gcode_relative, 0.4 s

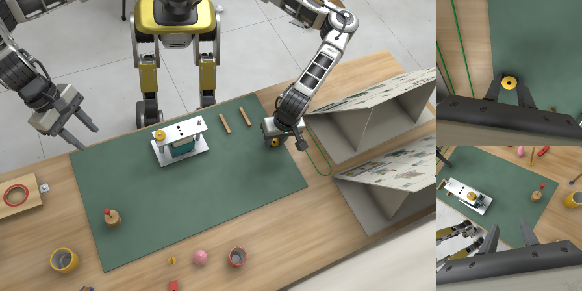R 525 -250 190, 27 45 -85, 86 -51 0, 44. L 489 256 20, 0 0 -100, 9 -100 0, 32. Base. Camera 949 -64 959, -44 14 -89, 12 99 10

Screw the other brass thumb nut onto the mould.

T2 G91 G1 X0.0 Y-0.4 Z4.4 A0.0 B0.0 C0.0 S18.4
